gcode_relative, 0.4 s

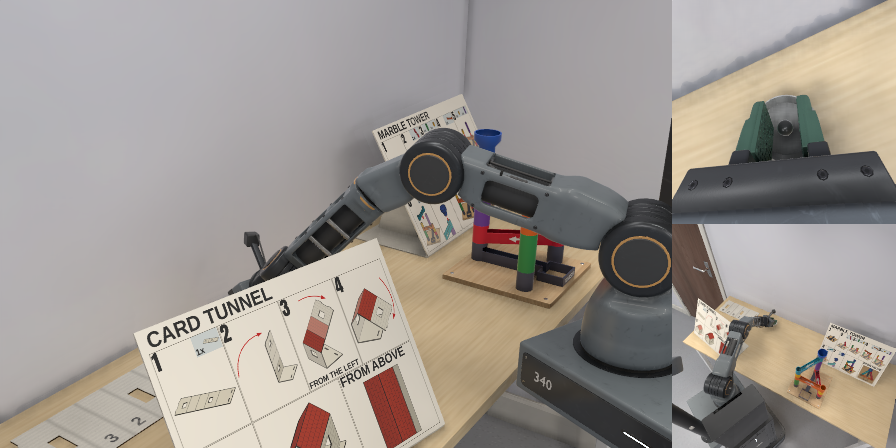R 399 -597 26, 9 -76 -64, -99 -12 0, 27. Base. Camera 1011 681 765, -50 -78 -38, -84 54 0

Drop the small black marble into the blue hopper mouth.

G91 G1 X-0.1 Y-0.1 Z0.8 A0.0 B0.0 C0.0 S18.8
